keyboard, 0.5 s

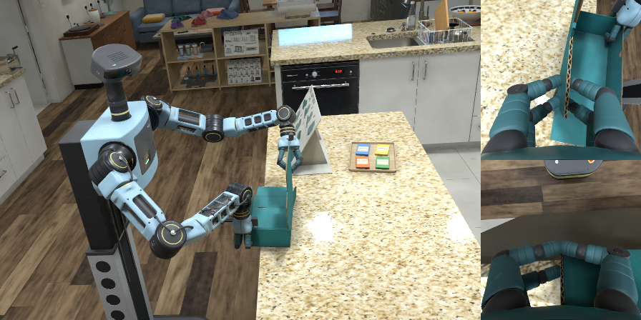R -88 1049 1338, 0 100 0, 13 0 99, 0, tips 19 -6 106, 19 4 106, -19 15 106, -19 -6 105. L 103 897 1586, -2 77 -64, -100 -7 -5, 0, tips 18 9 127, 19 -4 124, -19 -6 126, -19 6 126. Base. Camera 1969, -5 46 88, 99 10 0

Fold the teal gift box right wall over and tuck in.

R> f6 s2 k5 j1 z2 thumb 0 -7 5 index 0 10 7 middle 0 10 6 ring 0 -9 6
